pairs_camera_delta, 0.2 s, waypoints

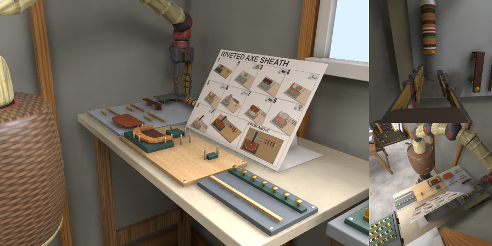R -12 -146 1416, -1 95 31, -83 17 -54, 36. Base. Camera 371, 0 -95 -32

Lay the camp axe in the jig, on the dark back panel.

position x=+0 y=+0 z=+1 rotation rx=+0.4 ry=+0.1 rz=-0.2 | base forward=+0 left=+0 turn_left=+0.0
